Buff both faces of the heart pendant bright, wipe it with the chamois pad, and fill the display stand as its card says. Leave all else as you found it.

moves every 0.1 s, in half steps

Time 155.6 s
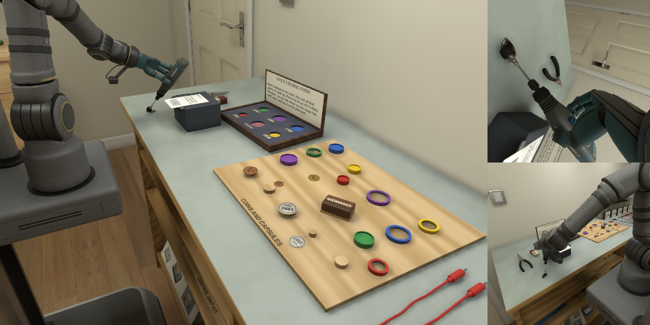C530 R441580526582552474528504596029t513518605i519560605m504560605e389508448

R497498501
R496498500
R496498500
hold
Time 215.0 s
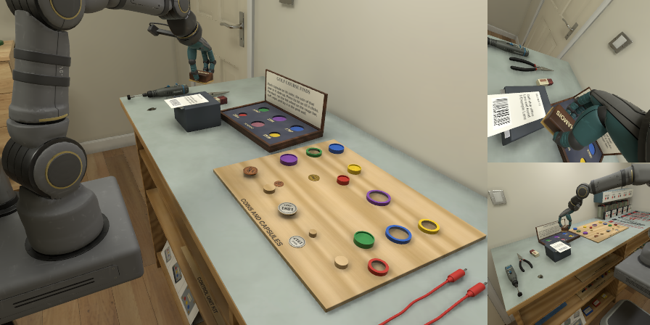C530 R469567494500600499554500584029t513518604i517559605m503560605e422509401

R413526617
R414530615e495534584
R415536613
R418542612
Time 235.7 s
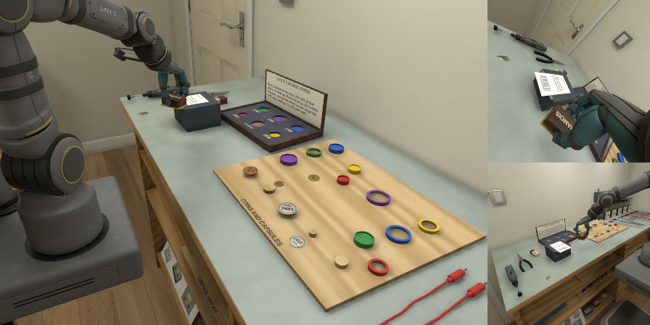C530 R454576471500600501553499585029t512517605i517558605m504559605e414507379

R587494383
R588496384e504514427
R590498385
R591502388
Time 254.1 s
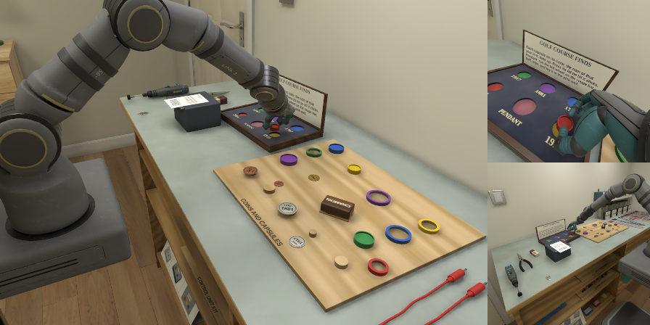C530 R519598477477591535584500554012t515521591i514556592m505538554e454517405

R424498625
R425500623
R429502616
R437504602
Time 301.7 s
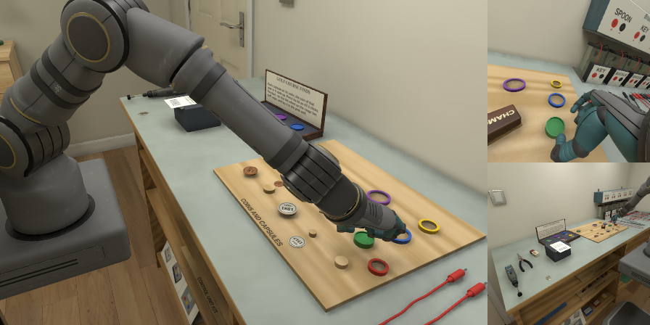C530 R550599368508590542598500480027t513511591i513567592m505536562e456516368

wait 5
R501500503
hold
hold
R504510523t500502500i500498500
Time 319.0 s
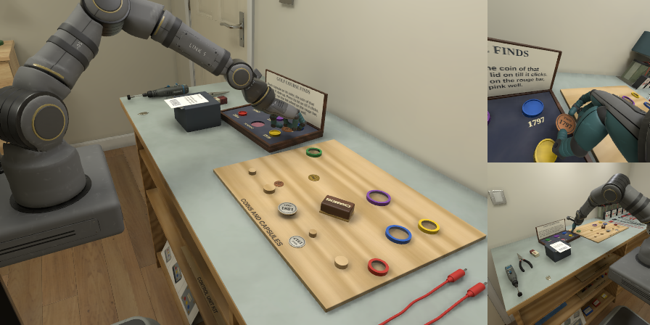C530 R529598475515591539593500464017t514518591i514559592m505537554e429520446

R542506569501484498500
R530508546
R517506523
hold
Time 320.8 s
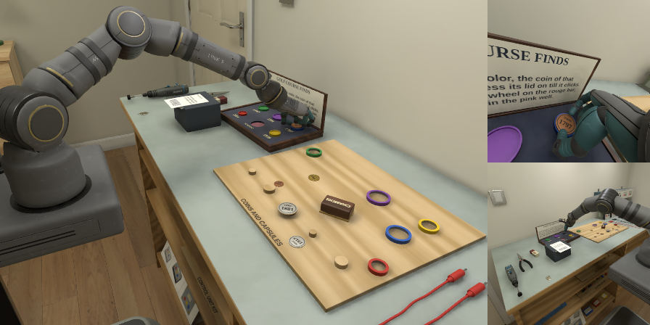C530 R536603488513591541596500471017t514518591i514559592m505537554e436532449

Rt500501500i500499500
Rt500499500i500501500
Rt500498500
Rt499497500i499502500
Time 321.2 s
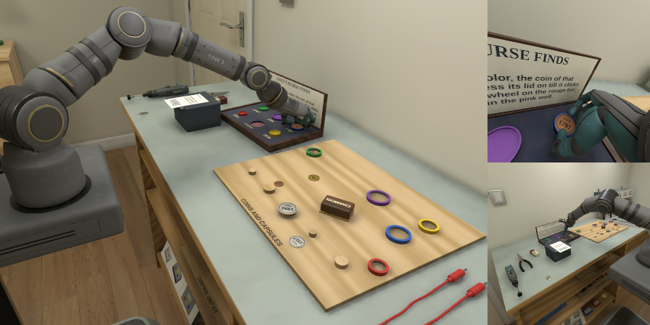C530 R536603488513590541596500471018t514517591i514559592m505537554e436532449

Rt499496500i499503500
R501500498i500504500
Rt499497500i500504500
Rt500499500i500504500
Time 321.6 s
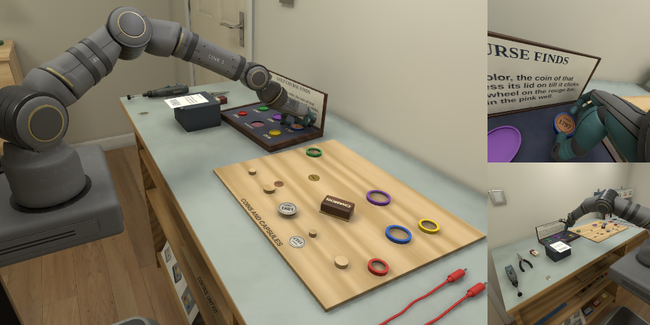C530 R536603488513591541596499471023t513514591i514562591m505537554e436532449

R501496498t500501500m500500501
R501490498i499501500m500499504
Ri500499500m500499506
Ri500499500m500499506
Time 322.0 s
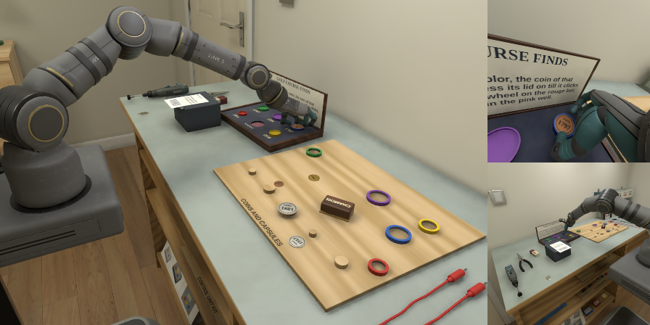C530 R536602488513591541596500471023t513514591i513565592m505536558e436531449

Rm500500504
hold
hold
Rm500500501
hold
R498498499
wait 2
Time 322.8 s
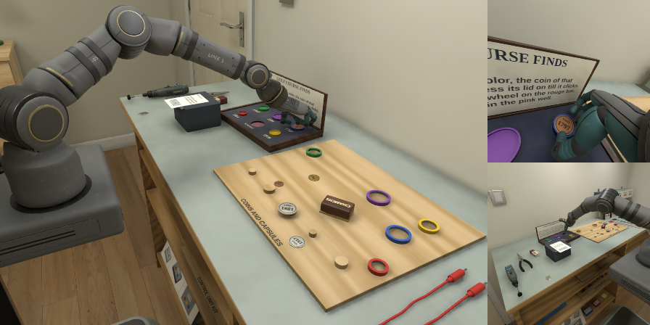C530 R536602488513591541596500471023t513515591i514564592m505536562e436531449

hold
R501490498
R500482491t500502500i500497500
R492476457502498501500i500498499
R481478417502494501500t500504499i500496499m500500498
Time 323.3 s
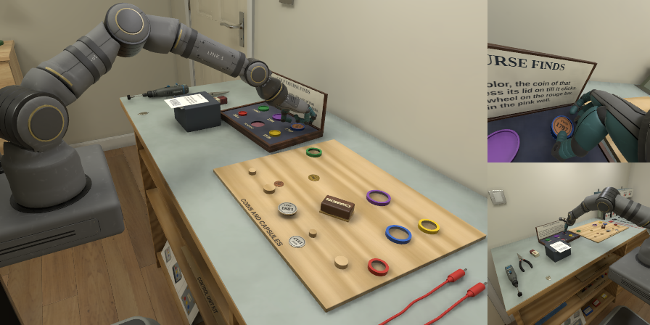C530 R536601488513590541596499471021t513515591i514563592m505536562e436529448

R472486384502492501500t500500499i500499500m500501500
R466492370500490500500t500501500i500498500m500500499
R464498366499490502500i500501500m500500501
R464500366499492502500
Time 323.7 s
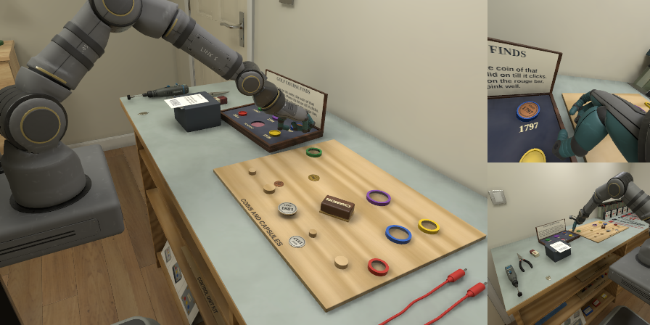C530 R531599468511590542597500475018t513517590i514560591m505537562e437515433

R464502366499492502500
R464504366499492502500
R465504364500492500500
R466504365500492500500
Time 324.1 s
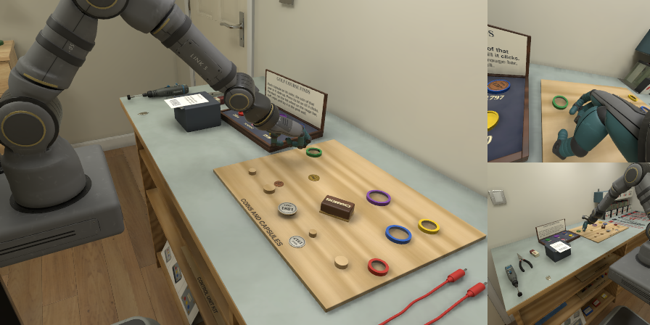C530 R525600447508591542598500479018t513518591i514562591m505537562e439506411

R466506365500492500500
R468506366500492500500
R469510374502490501500
R473510387502490501500
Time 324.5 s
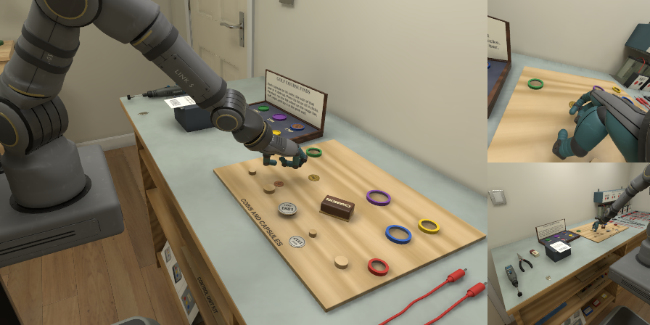C530 R520601426507591542599500484018t513518591i514562591m505537562e437505389

R481510414502492501500
R488508443500494500500
R494508469
hold
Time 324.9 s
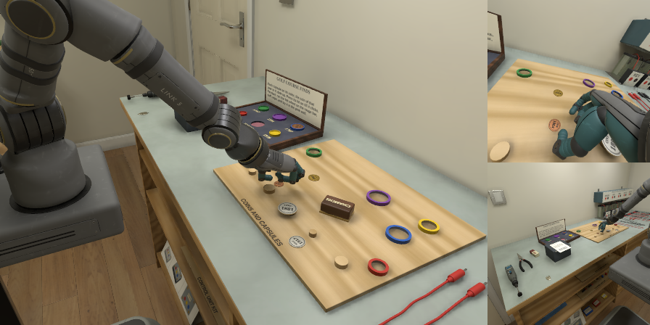C530 R517602414505591542599500488018t513518591i514562591m505537562e434508376

hold
R501500498
hold
hold
R503508520t500501499i500499500
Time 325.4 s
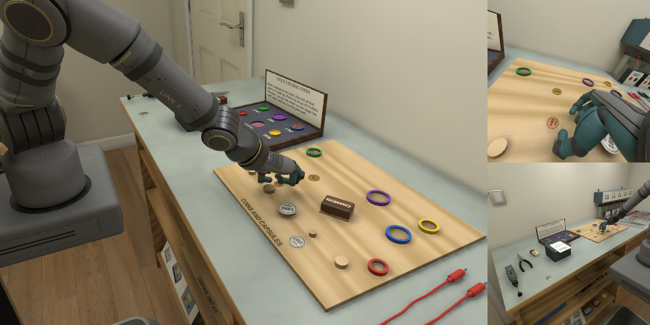C530 R517603414505591542599500488018t513518591i514562591m505537562e434508375

R503518536t500504499i500497500m500500498
R504524539t501501500i500499500m500500501
R503522524t500503500i500498500m500500499
R501516510t500499501i500500501m500500501
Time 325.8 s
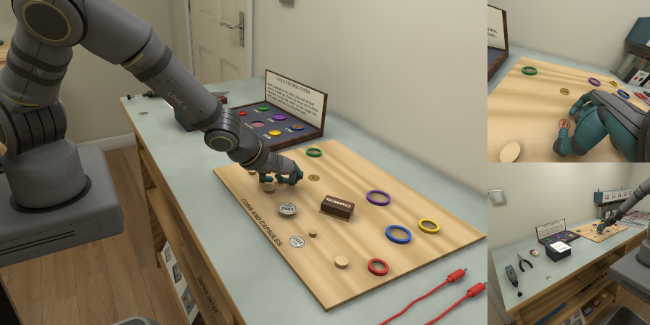C530 R517606419505591542599500488015t514520590i514559591m505537562e437509379

R502510501
R500506500
hold
hold
Rt500503500i500497500
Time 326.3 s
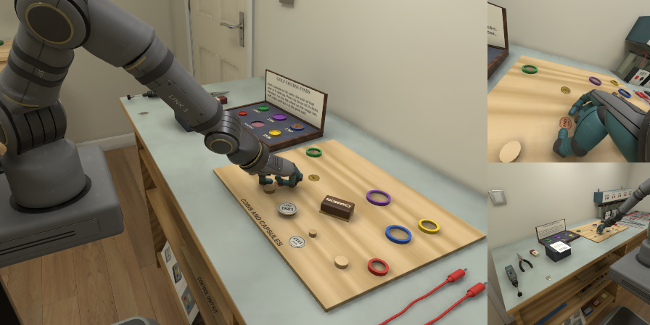C530 R517607419505591542599500488016t514519591i514560592m505537562e438510378

Rt501505500i501495500
Ri501495500
Ri501495500
Ri500497500
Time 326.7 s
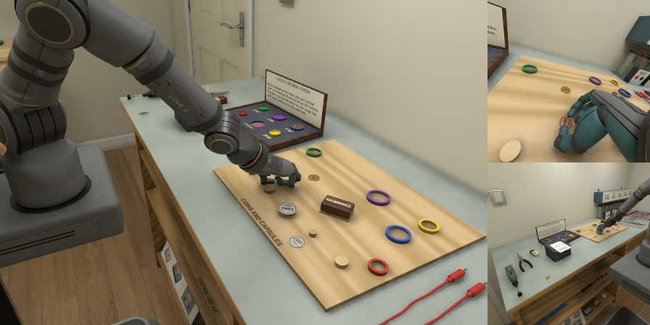C530 R517607419505591542599500488009t515524591i515554592m505537562e438510378

Rt500502500
Rt500499499i500498499
Rt500501498i501496498m500500498
Rm500500497
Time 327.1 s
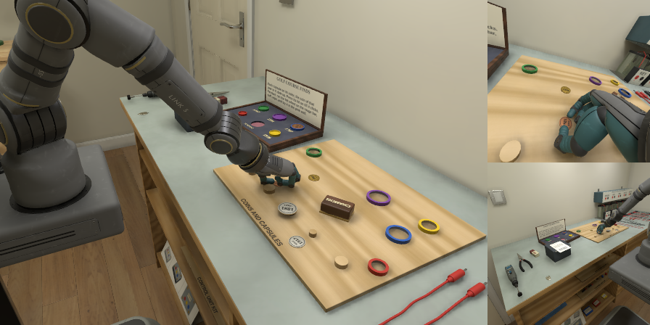C530 R517607419505591542599500488009t514523590i515553592m505537561e438510378

Rt500504499i500495499
Rm500500497
R500492500
R500486500i501495498m500500497
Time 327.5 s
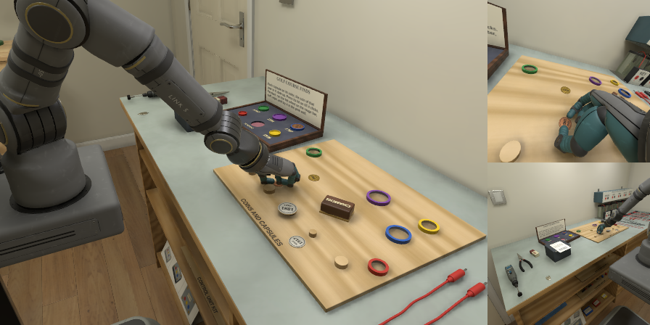C530 R517607419505591542599500488009t514523591i515553592m505537558e438510378

hold
Rt500502498i501497498m500500498
R502496501
hold
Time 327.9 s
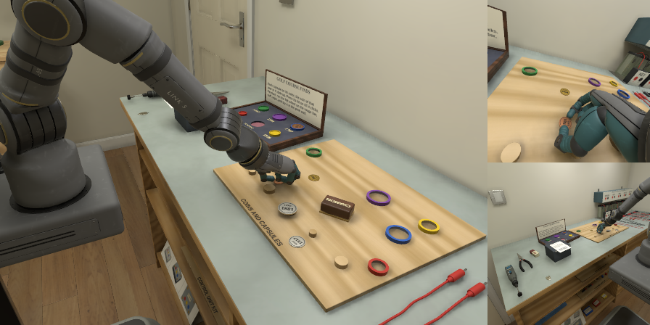C530 R517605419505591542599500488009t514523591i515553592m505537556e437509379

Rt500502499m500500501
hold
hold
R490488543502498501500
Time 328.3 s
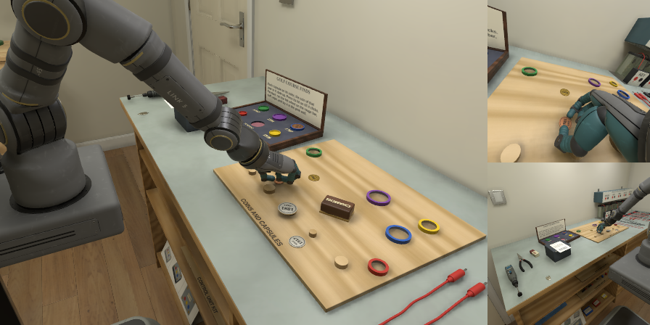C530 R517605419505591542599500488008t514523591i515553592m505537557e437509379

R483476586502496501500
R473472624500494500500
R472474640500492500500
R470482643500492500500
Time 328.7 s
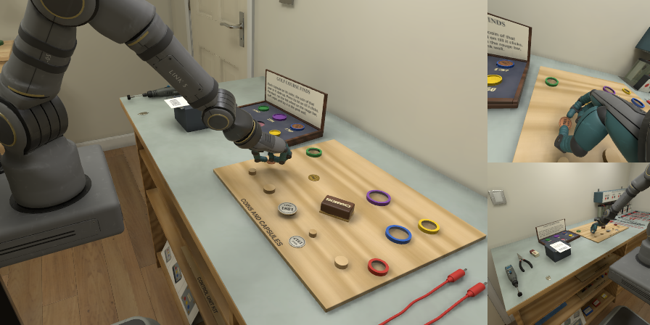C530 R514602434503590543600500491008t514523591i515553592m505537557e436505390

R469484645500492500500
R469488645500494500500
R468488647500494500500
R469490649500494500500
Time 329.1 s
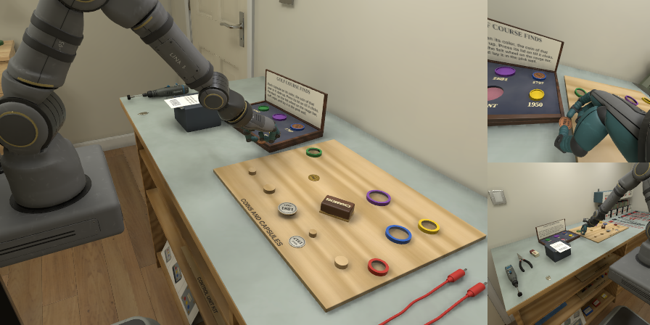C530 R508600460501590543600501495008t514523591i515553592m505537557e434503408

R467492648500494500500
R466494650500494500500
R467494648501494498500
R467496648501492498500
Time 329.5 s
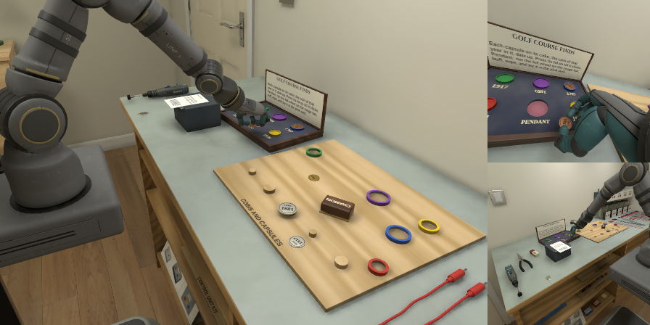C530 R503599483500590543600501498008t514523591i515553592m505537557e428505428

R468496647501492498500
R468498638499490497500
R471498623499490497500
R478502595499490497500
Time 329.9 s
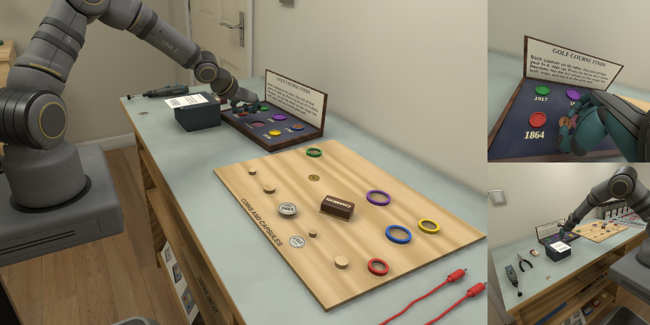C530 R499599505498591542600501503008t514523591i515553592m505537557e418514446

R486504563
R493504533
R498502512
hold
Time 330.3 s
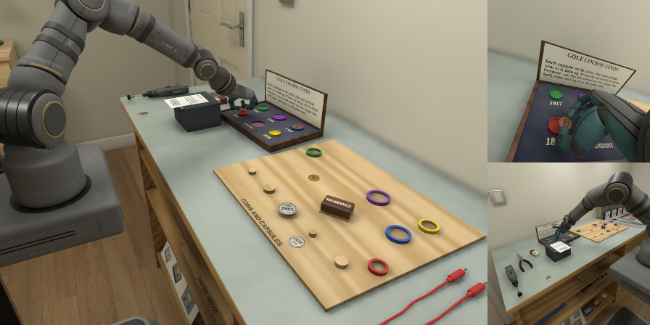C530 R497600511498591542600500505008t514523591i515553592m505537557e415518451

hold
R501500498502500501500
hold
hold
hold
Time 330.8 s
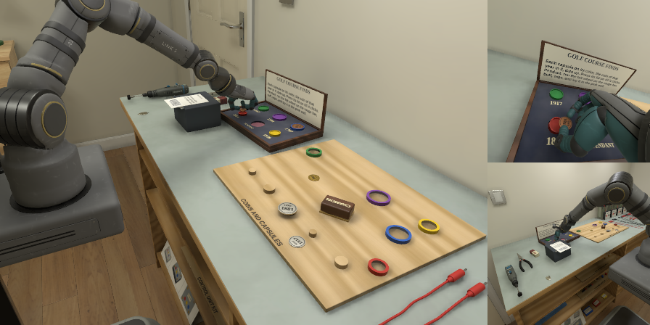C530 R497600511498590543600500505008t514523591i515553592m505537557e416518450

R497506510
R493514521
R493518521
R500516513
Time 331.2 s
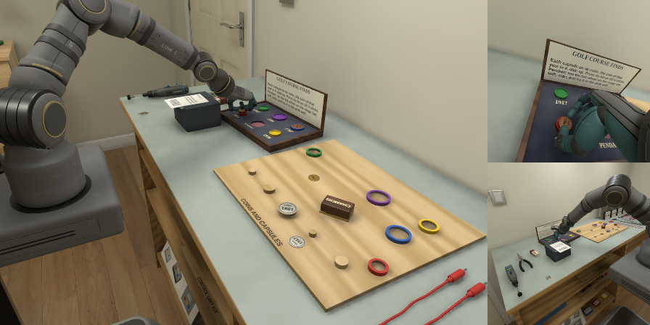C530 R496602514498590543600500505008t514523591i515553592m505537557e415520452

R505510503
R507506499
R504504497
Rt500501499i500497499
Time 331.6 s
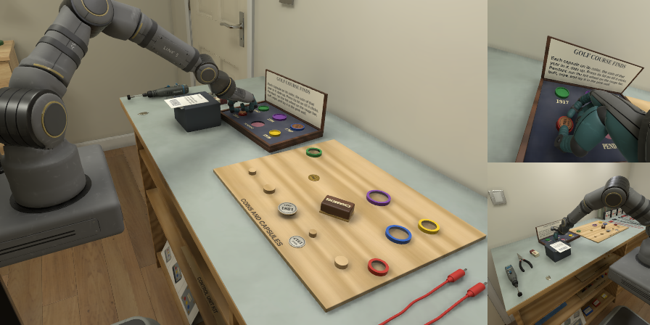C530 R497603514498590543600500505008t514523591i515553592m505537557e416521453

Ri500499500
Rt500499500i500501500
Rt500498500i500502500
Rt500497500i500503500
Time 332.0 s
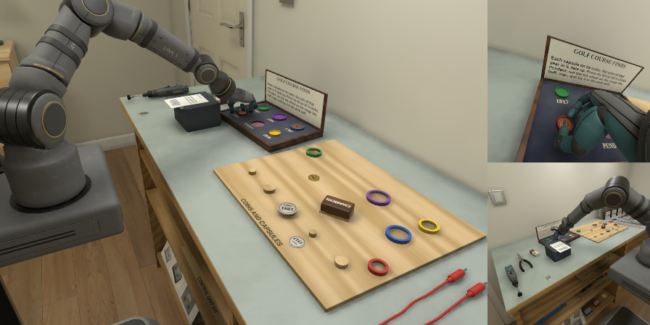C530 R497603514498590543600500505010t514522591i515554592m505537557e416521453

Rt500497500i500503500
Ri500503500
Rt499500500
Ri500502500
R503496499t500501500m500500503
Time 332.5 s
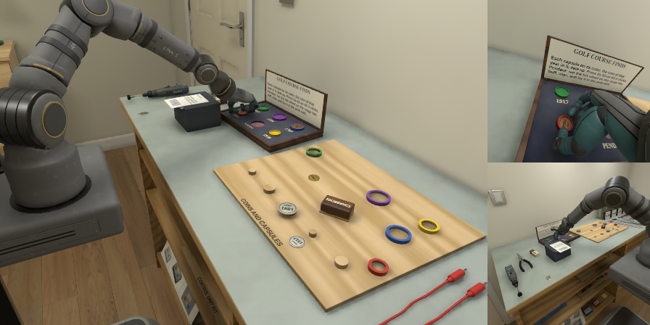C530 R497603514498590543600500505014t514520591i515557592m505537557e416521453

R503492499i499501500m500500504
R501490498m500500504
Rm500500503
hold
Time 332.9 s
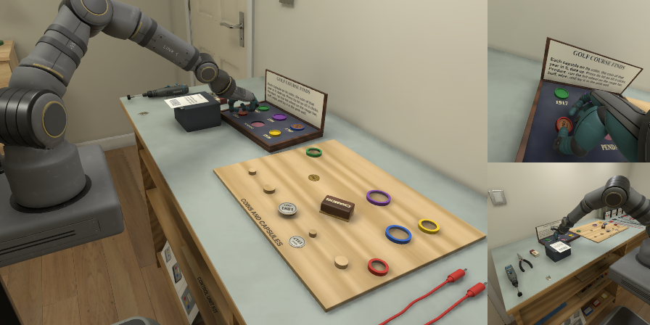C530 R497602514498590543600500505014t514521591i514558592m505536561e416521453

hold
hold
R501490498
R504482493t500497500i500502500
R520478459t499494500i499505499
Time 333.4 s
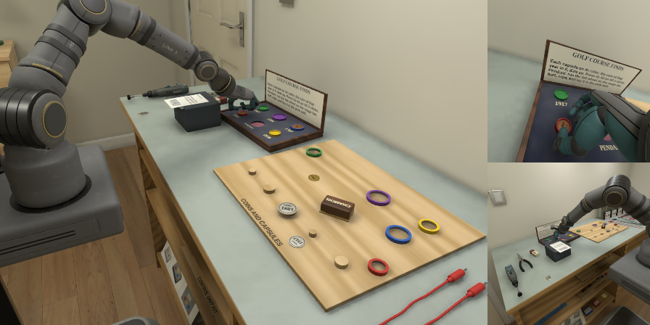C530 R497601513497590543600500505015t514520591i514559592m505536562e415520452

R538480418t499495500
R552486385
R556490371t500499500i500501500
R557494370
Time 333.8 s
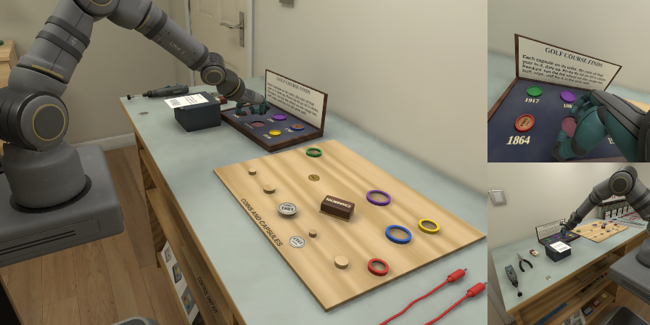C530 R503599499498590543600500505021t513516591i514563591m505536562e424512441

R558498368
R559498366
R559498366
R559498366
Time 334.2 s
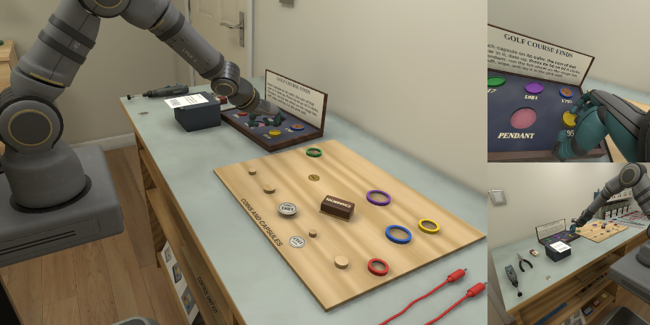C530 R512599479498590543600500505021t513516591i514563591m505536562e436508422

R559502366500500500500
R560504364
R559504363
R560504364500500500500e526518411
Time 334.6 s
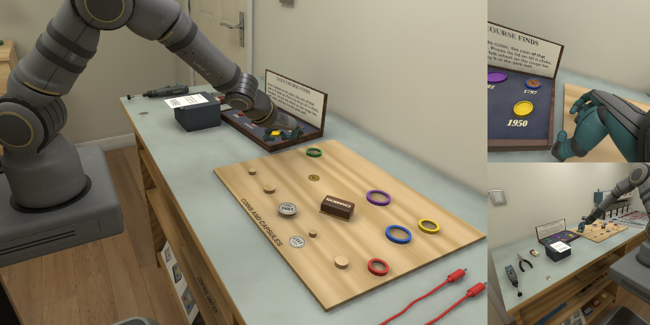C530 R523599455498590543600500505021t513516591i514563591m505536562e443509405

R558506365
R559508366
R558508368
R554508377
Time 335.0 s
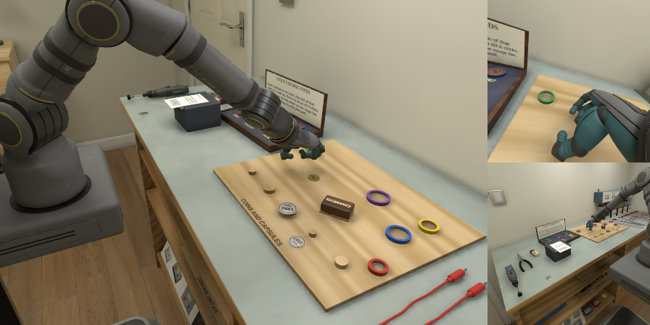C530 R531600436497590543600500505021t513516591i514563591m505536562e446512392

R546510391
R534512416
R524512443
R515508469
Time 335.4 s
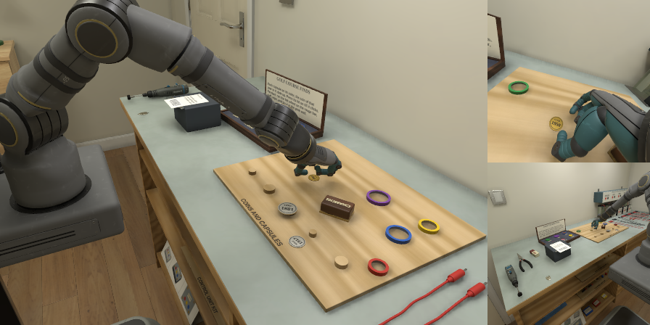C530 R537602421497590543600500506021t513516591i514563591m505536562e449517386

R508504486
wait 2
R500498500
hold
R499504511t500502500i500499500
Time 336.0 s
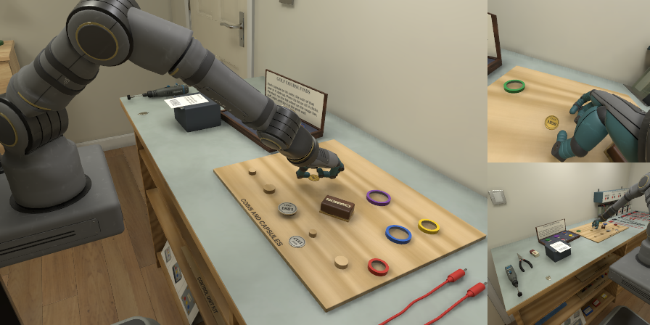C530 R538603420498590543600500505021t513516591i514563591m505536562e449517385

R498514533t500504499i500496499m500500498
R498520542t500501500i500499500m500500501
R497522535t500503499i500497499m500500499
R499518518t500499500i500501500m500500501
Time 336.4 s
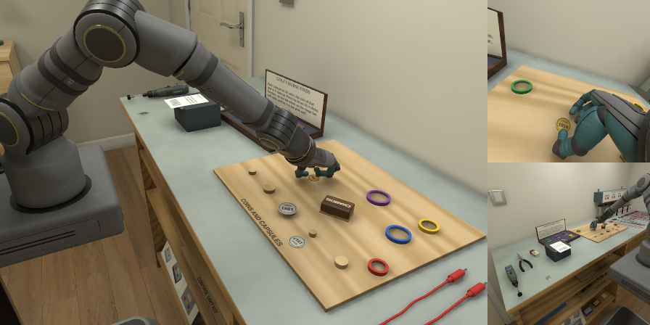C530 R538606425498590543600500505017t513519590i514560591m505536561e451518387

R500514504
Ri500501501m500500501
hold
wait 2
R500500500t501505500i501495500
